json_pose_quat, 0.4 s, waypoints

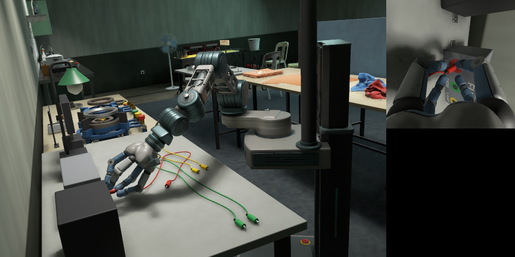R 526 523 62, 64 45 -61, 76 -33 56, 34, tips 0 -25 157, 28 0 158, 0 28 158, -25 0 157. Base. Camera 61 1387 502, 23 -93 -29, -97 -21 -10
{"arm": {"position": [0.526, 0.523, 0.062], "rotation": [0.038, 0.687, 0.579, 0.437], "gripper": 0.034, "thumb": [0.000, -0.025, 0.157], "index": [0.028, 0.000, 0.158], "middle": [0.000, 0.028, 0.158], "ring": [-0.025, 0.000, 0.157]}, "base": [0.000, 0.000, 0.000]}

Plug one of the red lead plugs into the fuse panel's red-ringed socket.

{"arm": {"position": [0.524, 0.522, 0.057], "gripper": 0.018, "thumb": [0.000, -0.018, 0.157], "index": [0.021, 0.000, 0.158], "middle": [0.000, 0.020, 0.157]}}
